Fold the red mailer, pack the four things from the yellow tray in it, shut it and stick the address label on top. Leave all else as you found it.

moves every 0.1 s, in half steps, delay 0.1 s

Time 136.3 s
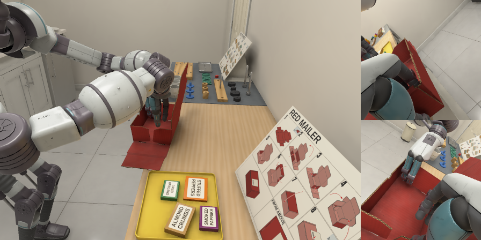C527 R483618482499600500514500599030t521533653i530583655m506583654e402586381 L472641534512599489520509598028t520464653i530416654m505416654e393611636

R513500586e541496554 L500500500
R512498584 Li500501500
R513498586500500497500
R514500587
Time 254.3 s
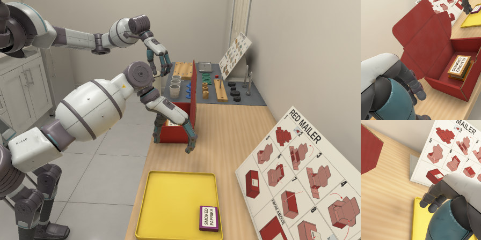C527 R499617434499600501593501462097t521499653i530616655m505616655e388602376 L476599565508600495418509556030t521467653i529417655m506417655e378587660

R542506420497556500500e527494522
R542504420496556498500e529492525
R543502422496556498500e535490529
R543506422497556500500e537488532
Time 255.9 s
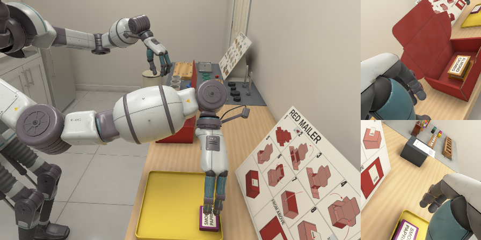C527 R526621382500600500492500400097t521499653i530616655m505616655e415588400 L476599565508600495418509556030t521467653i529417655m506417655e378587660

R504540502498500501500i500500499
R504572502i500499500
R502574503497500500500i500499500
R500556500
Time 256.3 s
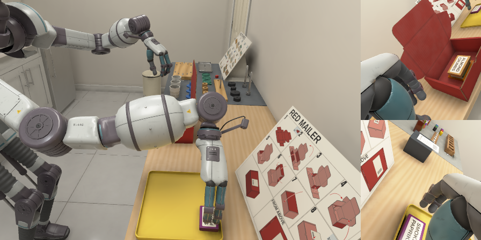C527 R527631382499600499492499400097t521499653i530616654m505616655e415591402 L476599565508600495418509556030t521467653i529417655m506417655e378587660

R500544500
R500536500
R500522500
hold
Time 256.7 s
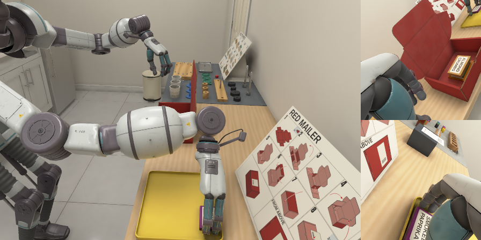C527 R527640382500600499492499400097t521499653i530616655m505616655e414595404 L476599565508600495418509556030t521467653i529417655m506417655e378587660

hold
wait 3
Rt501503500i500497500m500497500
Rt501504500i500495500m500495500
Rt500504500i500495500
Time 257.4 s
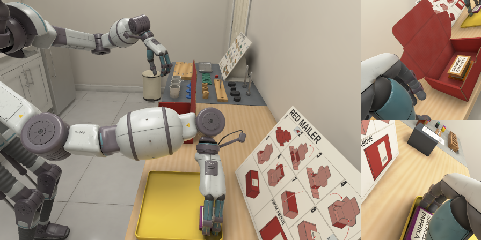C527 R527641382500600499492499400094t521501653i530614655m505615655e414596404 L476599565508600495418509556030t521467653i529417655m506417655e378587660

Rt500504500i500495500m500495500
Rt500504500i500495500m500495500
Rt500504500i500495500m500495500
Rt500504500i500495500m500495500
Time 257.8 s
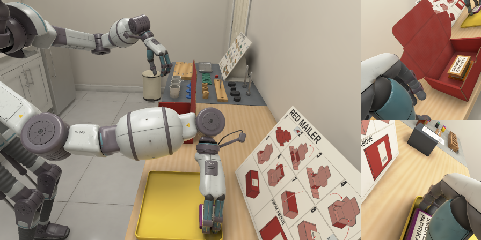C527 R527640382500600499492499400083t521505653i530608655m506609655e414596404 L476599565508600495418509556030t521467653i529417655m506417655e378587660

Rt500504500i500495500m500495500
Rt500499500i500495500m500495500
Rt500503500i500498500m500499499
Rt500511500i500495500m500498499
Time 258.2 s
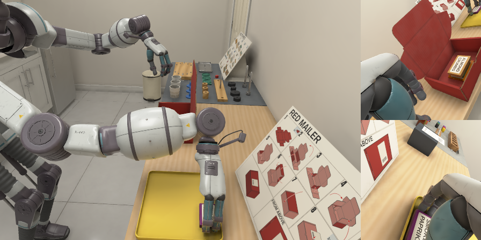C527 R527641382500600499492499400078t521506653i530604655m506604655e414596404 L476599565508600495418509556030t521467653i529417655m506417655e378587660

Rt501519500i500492500m500497499
Rt501518500i500491500m500496500
Rt501518499i500489499m500493499
hold
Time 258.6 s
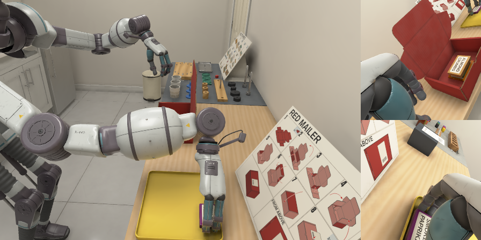C527 R527640382500600499492499400076t522509654i530604655m506606654e414596404 L476599565508600495418509556030t521467653i529417655m506417655e378587660

hold
hold
R498474507500494500500
R495448516500486500500e489488473
R485440537501470502500
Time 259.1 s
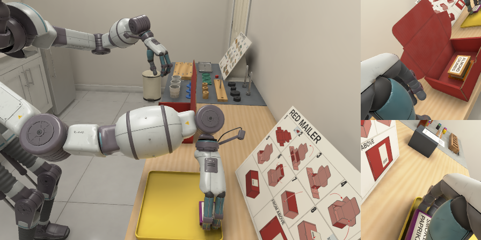C527 R527637383500600498496498400075t522509653i530604654m506605654e413596403 L476599565507600495418509556030t521467653i529417655m506417655e378587660

R475448557501454502500
R470456569501446502500
R468460573501442502500
R464468581502442503500e458512452
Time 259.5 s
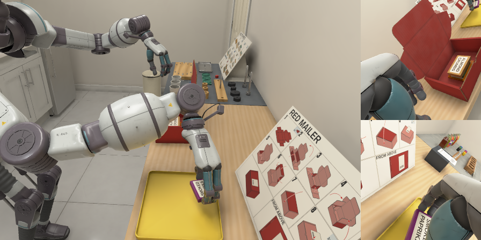C527 R521625396501600498530498405075t522509653i530604654m506605654e406598392 L476599565508600495418509556030t521467653i529417655m506417655e378587660

R457476586504442502500e460510455
R454484591504442502500e461512462
R451488593504442502500e464512470
R449490595502442503500e468510474
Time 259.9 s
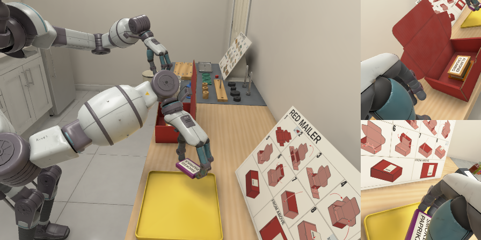C527 R512620414501600498568498426075t522509653i530604654m506605654e397600383 L476599565508600495418509556030t521467653i529417655m506417655e378587660

R449490595502442503500e472508476
R449492595505442504500e477506480
R450492596505442504500
R452488595504444502500
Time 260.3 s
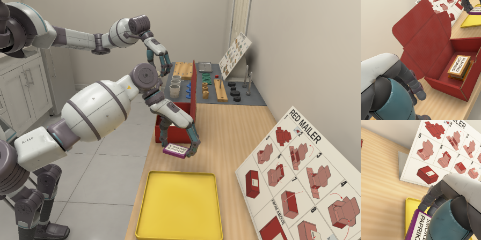C527 R501618435501600499592499462075t522509653i530604654m506605654e391602378 L476599565507600495418509556030t521467653i529417655m506417655e378587660

R454490598504446502500
R465492605504456502500
R479494614504468502500e532506536
R498498625501482502500e552506561
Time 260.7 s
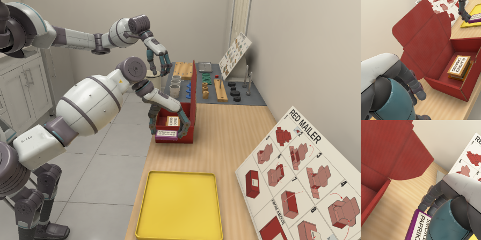C527 R492616457501600499600499497075t522509653i530604654m506605654e390604379 L476599565508600495418509556030t521467653i529417655m506417655e378587660

R508500632501492502500e563512583
R513500636e567512594
R513502636e563510598
R513510626e553508595
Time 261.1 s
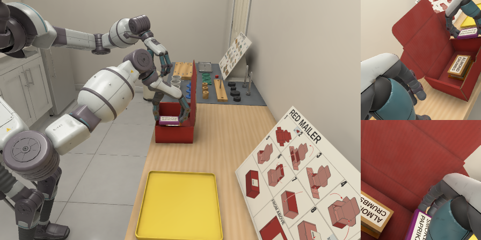C527 R494616486499600500600501503075t522509653i530604654m506605654e403606395 L476600565507600495418509556030t521467653i529417655m506417655e378587660

R512528611e537512585
R512556581
R512574551
R505564524
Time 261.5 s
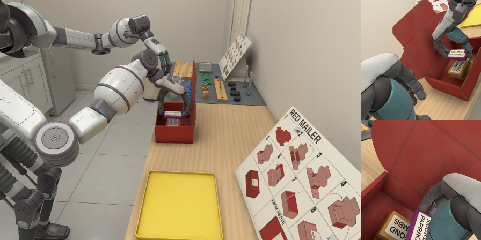C527 R496624507499600500600501503075t522509653i530604654m506605654e412609413 L476599565507600495418509556030t521467653i529417655m506417655e378587660

R502536506
R499516498
hold
hold
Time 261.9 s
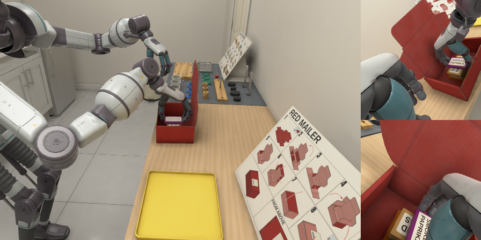C527 R497631509500600500600500503075t522509653i530603654m506604654e410613416 L476599565508600495418509556030t521467653i529417655m506417655e378587660

R502508499
Rt500513500i500492500m500496500
R500504497t500505500i500497500m500499500
R500500497t500499500i500501500m500501500
R502500499
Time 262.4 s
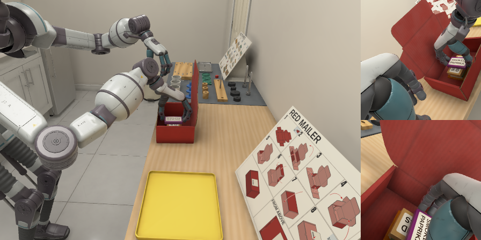C527 R497631509500600500600500503076t522508653i530604654m505605654e410613416 L476599565508600495418509556030t521467653i529417655m506417655e378587660

Ri500501500m500501500
R500498500t500499500i500501500m500501500
R499490496t500498500i500503500m500504500 L505492496500498500500
R496454485t500494500i500509500m500508500 L530458480500484497500
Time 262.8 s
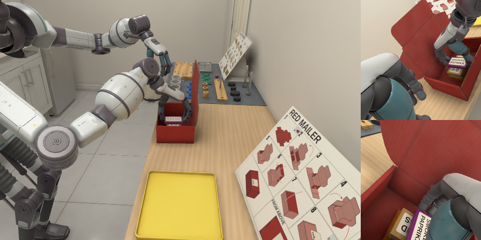C527 R497630509500600500600500503079t522506653i530605654m506606654e410613416 L476599565508600495418509556030t521467653i529417655m506417655e378587660

R493418468t500494500m500508500e512462476 L555418460498470494500
R487408434508500501500t500497500e496462445 L568396448498464494500
R483422399518500501500e468482416 L570394444498464494500
R488440376534500502500e437504395 L568398440500464493500
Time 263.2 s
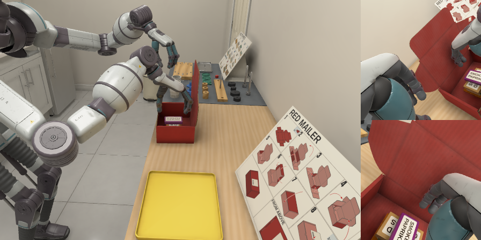C527 R495616502500600502600500503093t522501653i530614654m505614654e411607410 L486585559511599495409512540030t521467653i529417655m506417655e392585651

R494454364545500503500 L567404436498464491500
R496462357551500504500 L564426423500468493500
R498466360552500503500 L561452405501474494500
R499470374550500502500 L558476388501478494500
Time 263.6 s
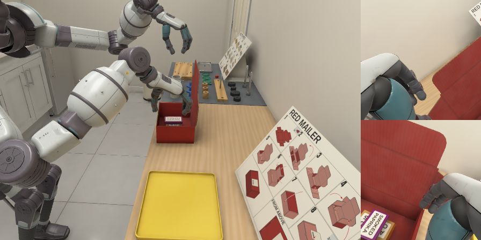C527 R493605475499595531600500503093t522501653i530614654m505614654e394610387 L501565545516599497403516515030t521467653i529417655m506417655e413578632

R500476394541500501500 L553492376501480494500e570476384
R500486437526500501500 L553500371502482493500e561476383
L547500381502484493500e549478387
R500500500 L530502427499490496500
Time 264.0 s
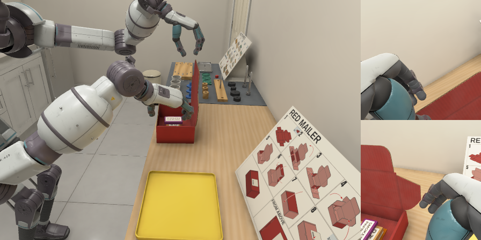C527 R493599454498582557600500504093t521501653i530614654m505614654e380613375 L513562519519598500402519501030t521467653i529417655m506417655e429572606

L512500476
hold
hold
hold
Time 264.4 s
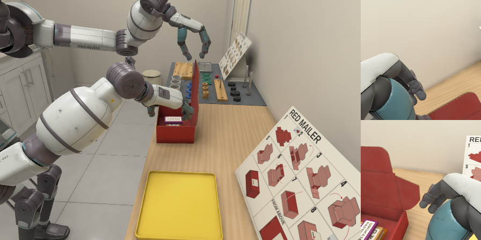C527 R493599455498582557600500504093t521501653i530614654m505614654e379613375 L517562510521598501402521496030t521467653i529417655m506417655e432571597

hold
R502502499 L500502497
R502502499 L500502497
hold
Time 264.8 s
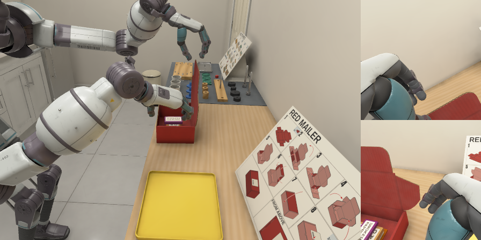C527 R493599454498582557600500504093t521501653i530614654m505614654e379613375 L517562510521598501402521496030t521467653i529417655m506417655e432571597

hold
R551504501523504500500t500502500i500497500m500498500 L503524500
R605506502548510501500t500506500i500493500m500494500 L506550501
R628512503558512501500t500509500i500490500m500491500 L510560500
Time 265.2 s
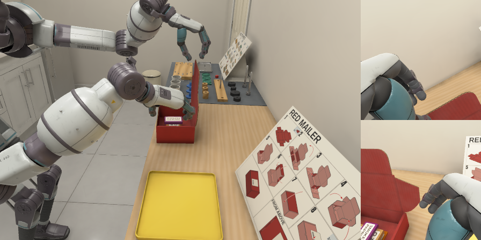C527 R497598455499578563600499503093t522501653i530614654m505614654e381614378 L517564509521598501402521496030t521467653i529417655m506417655e432572597

R619512504554512499500t500511500i500489500m500490500 L510548500500498500500
R574508504534508499500t500511500i500489500m500489500 L503526500
R524500502t500511500i500489500m500489500
Rt500510500i500489500m500489500
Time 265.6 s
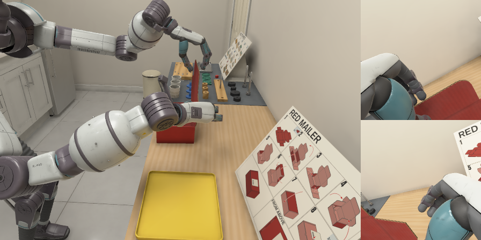C527 R520600457502551586600501497069t522513653i530601654m506603654e389621393 L519575510521598501402521495030t521467653i529417655m506417655e431578598

Rt500509500i500489500m500489500
Rt500509500i500489500m500489500
Rt500509500i500490500m500489500
R503502500t500510500i500496500m500495500 L501502502
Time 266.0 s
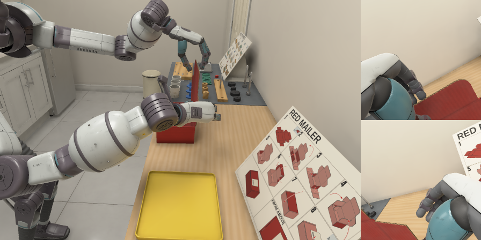C527 R520599456504550586600500496044t522524653i530587654m506589654e389622393 L518574509521598501402521496030t521467653i529417655m506417655e430578598

R502498503t500509500i500496500m500495500 L500502503
Rt500501500m500499500 L500500503
Rt500499500i500501500
R502502499t499501500i500499500m500499500
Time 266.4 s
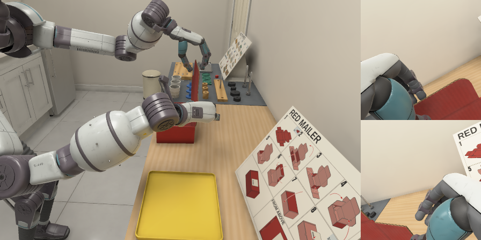C527 R520599457504550586600500496027t522534653i530581654m506582654e390622393 L518574510521598501402521496030t521467653i529417655m506417655e430578598

Rt500505499i500498500
Rt500503500i500499500 Lt500498500i500503500m500503500
Rt500504499i500499500m500499500 Lt500496500i500505500m500505500
Rt500508498i500496499m500497499 Li500505500m500505500
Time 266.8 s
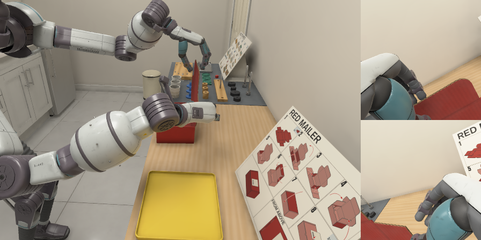C527 R521599457504550586600500496024t522536653i530580654m506581654e390622393 L519574510521598501402521496029t522467653i529418655m506417655e430578598

Rt499500500i500501500m500499500 Lt500496500i500505500m500505500
Rt500498501i500501500 Lt500497500i500505500m500505500
Rm500501501 Lt500497500i500505500m500505500
Lt500497500i500506500m500505500
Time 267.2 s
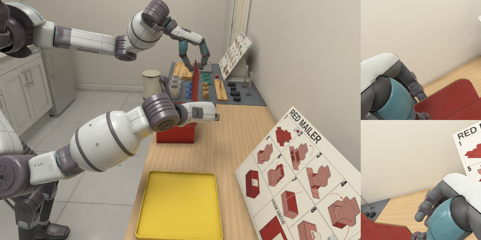C527 R521599457504550586600500496021t521538653i530579654m506579654e390622393 L518574510521598501402521496018t522462653i529424655m506424655e430578598

Rt500499500 Lt500496500i500506500m500506500
Li500506500m500506500
Lt499496501i500506500m500506500
Lt499496500m500505499
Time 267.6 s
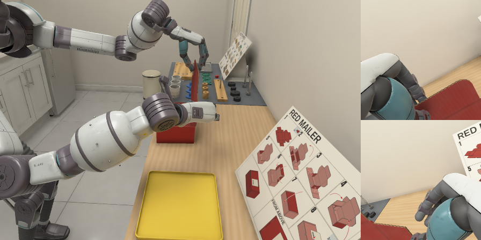C527 R521599457504550586600500496024t521536653i530580654m506580655e390622393 L518574510521598501402521496007t522458653i529431655m506431655e430578598

Lt500495500
Lt500498499i500502499m500501499
Lt501495498i500505498m500502499
Lt501491497i500507497m500503498
Lt501487496i500509497m500504498
Li500508497
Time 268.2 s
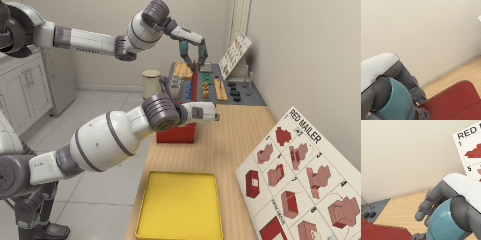C527 R521599457504550586600500496024t521536653i530580654m506580655e390622393 L518574510521598501402521496000t521455653i530436655m505435654e430578598

hold
hold
L497496500
hold
L497496500
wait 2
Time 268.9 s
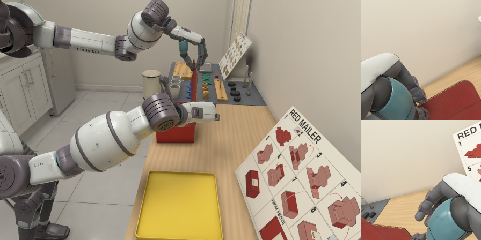C527 R521599457504550586600500496024t521536653i530580654m506580655e390622393 L518574510521598501402521496000t521455653i530436654m505435654e430578598

hold
L484502499501500479500e488512530
L466504498503500455500
L454510500501500446500
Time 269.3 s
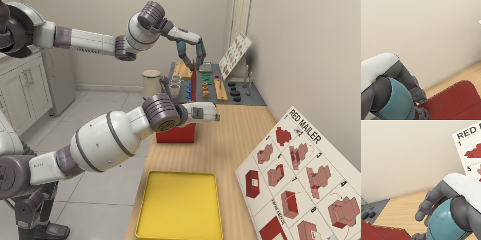C527 R521599457504550586600500496024t521536653i530580654m506580655e390622393 L516574510532595502405532496000t521455653i530436654m505435654e429579600

R498496501 L454516500501500446500
L458528497501500446500e461554545
L462534496501500446500e460554540
L466542498503500448500e457560533
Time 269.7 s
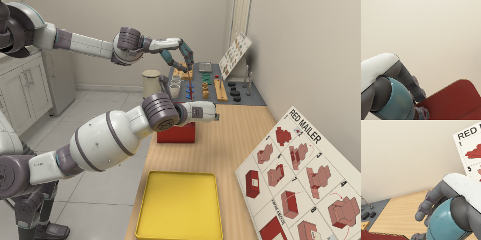C527 R520599457504550586600500496024t521536653i530580654m506580655e390622393 L508576510567574503426567496000t521454653i530435655m505434654e422590611

L473552498503500448500t501491497i499511496m501506497e457566526
L482560499503500448500t501491498i499511497m501506498e458566517
L489566499503500448500e460564510
L497564500504500446500e465556504
